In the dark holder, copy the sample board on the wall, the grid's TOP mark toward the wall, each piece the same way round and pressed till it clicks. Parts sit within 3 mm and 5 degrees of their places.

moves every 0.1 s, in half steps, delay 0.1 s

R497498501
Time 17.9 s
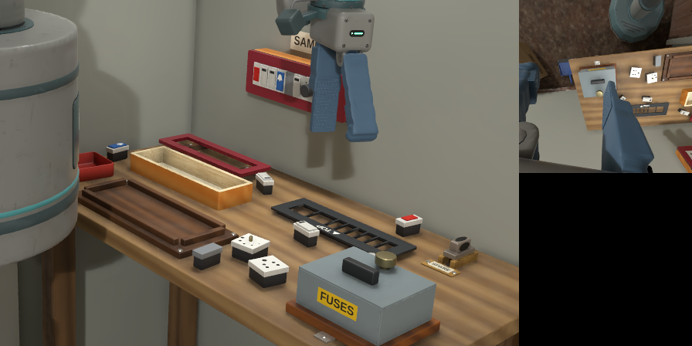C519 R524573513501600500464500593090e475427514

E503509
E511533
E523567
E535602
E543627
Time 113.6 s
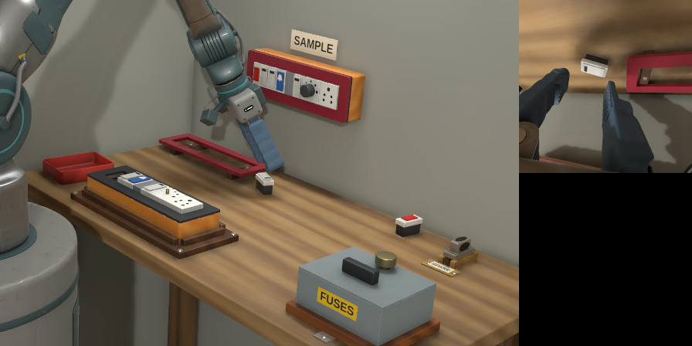C519 R509629650544588515468500595057e446507580

hold
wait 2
R499498497500498500500
hold
hold
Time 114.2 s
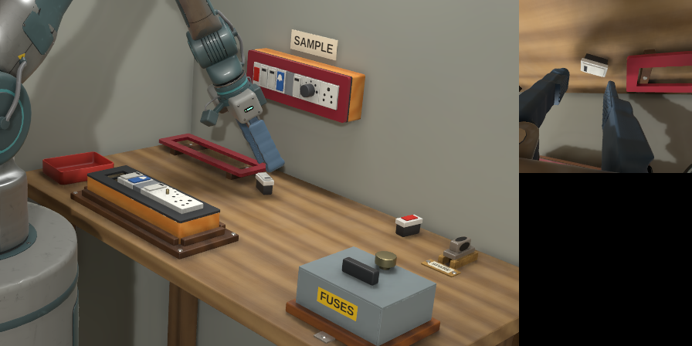C519 R509629650544588516467500594057e446507580

hold
R497514497500498500500
R497532497500494500500
R498542495
R499536497
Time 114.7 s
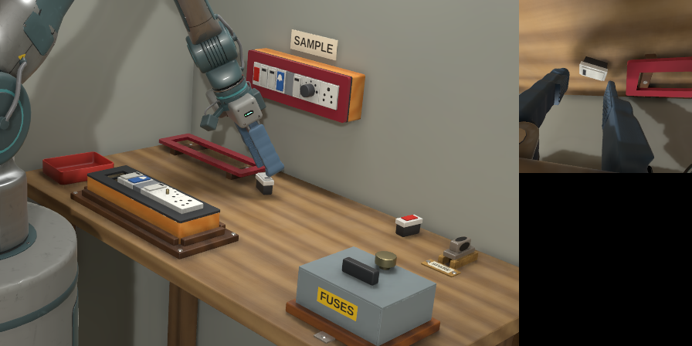C519 R509634650544588517465500594057e448509582

R497522497
hold
R499498497
R499496497500500500460
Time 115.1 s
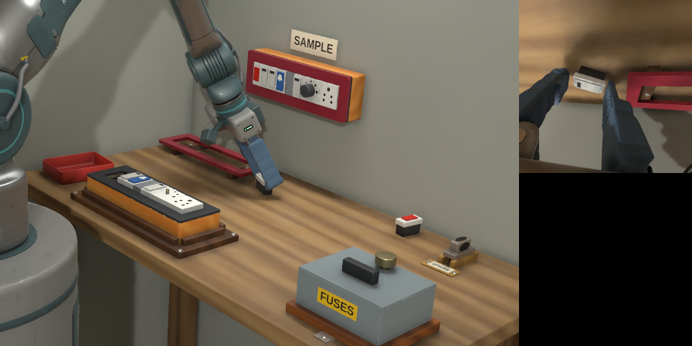C519 R509638649544588517464500593057e448511584

R501498498500500500460
R499496497500500500460
R499498497500500500460
R499498497503500499490
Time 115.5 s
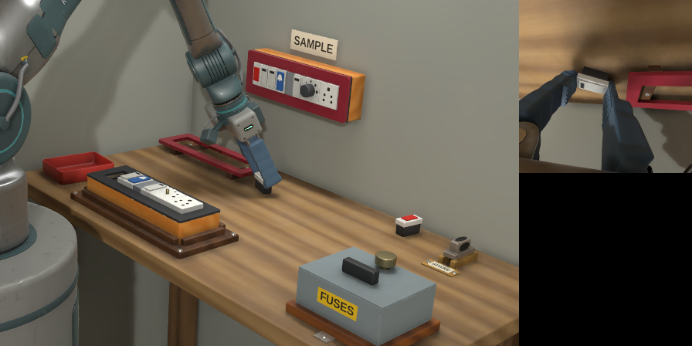C519 R509638649544588516464500593044e448511584

R499498497503500499490
R499498497500500500490
hold
hold
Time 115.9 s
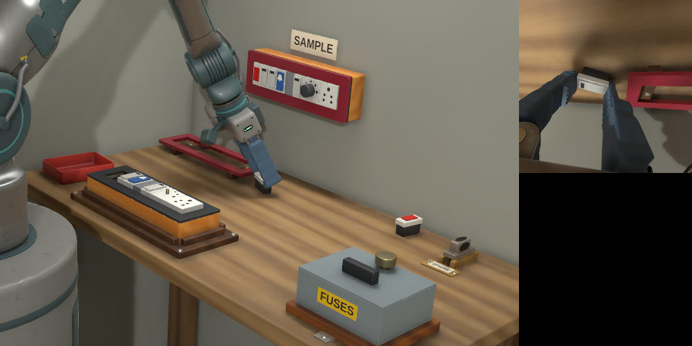C519 R509638649544588517464500593044e448511584

hold
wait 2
R499474497
R497448497502498501500
R488426493502490501500
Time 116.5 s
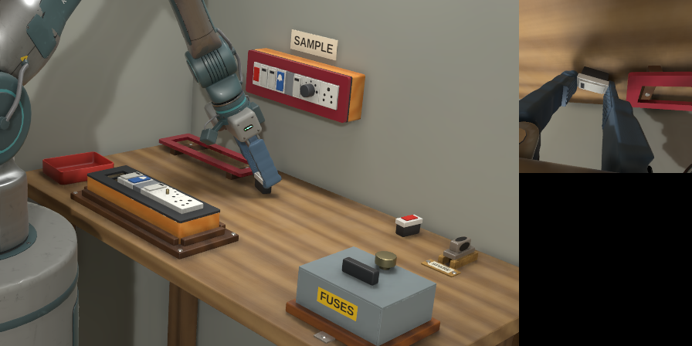C519 R509635650544588517464500593044e447508582

R473426485500478500500
R454440475500462500500
R440458468500452500500
R446476470500456500500
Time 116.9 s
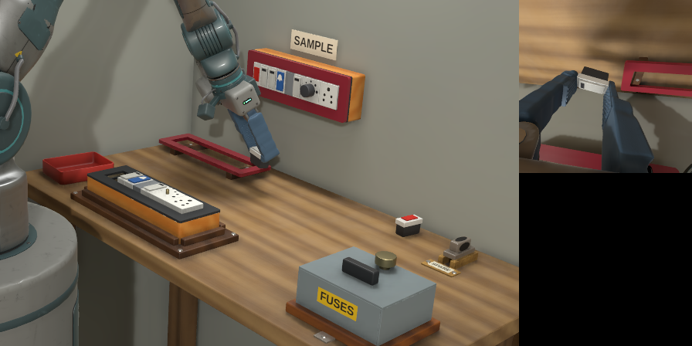C519 R503622646540588525447500585044e442497571

R460490477500466500500
R468498482499474502500
R469498483499476501500
R467496482499476501500
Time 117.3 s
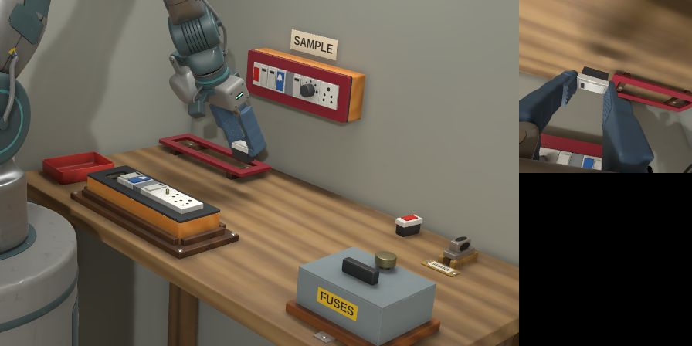C519 R496621642534588533430500572044e440494567

R468498481501476501500
R470496481501478502500
R471498483500476500500
R468496484500476500500
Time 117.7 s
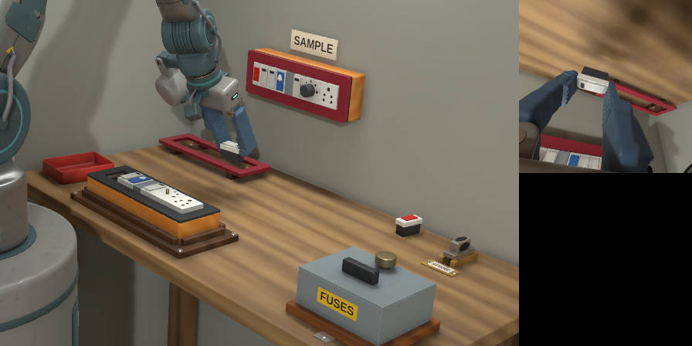C519 R489620639527588539419499558044e438491562

R470496484500476500500
R471496483498476501500
R472494484500476500500
R471494483500476500500
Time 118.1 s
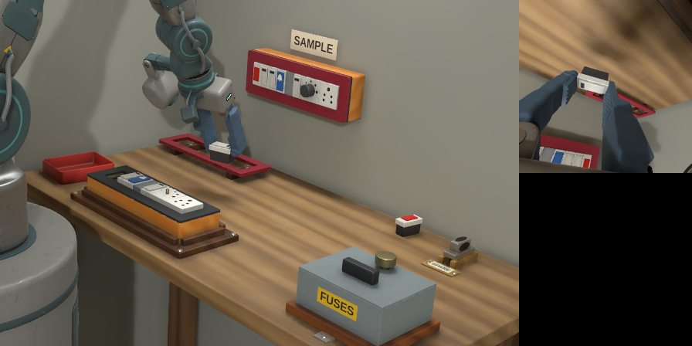C519 R484620636522588542411500546044e437489560

R472496482500478500500
R471498482500478500500
R470496483501478502500
R471494482501476502500
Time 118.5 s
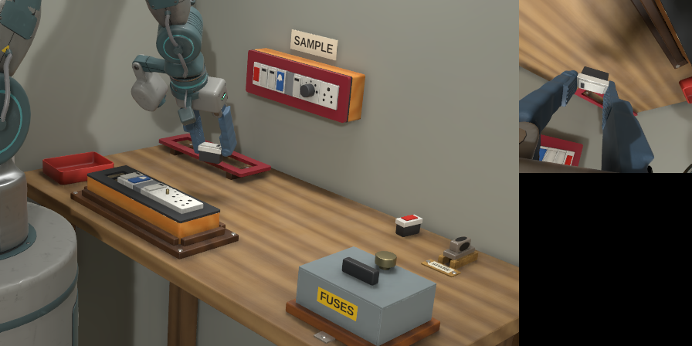C519 R479620633515588544405500532044e436488557

R467496480500474500500
R438496464500450500500
R397492441500418500500
R376488428500400502500
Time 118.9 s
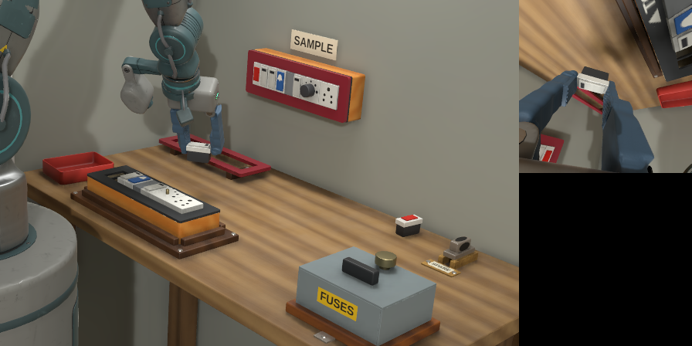C519 R471619629505588546400500510044e435486554

R377490426500400502500
R398496437499416504500
R420498449498434504500
R448506466499456502500
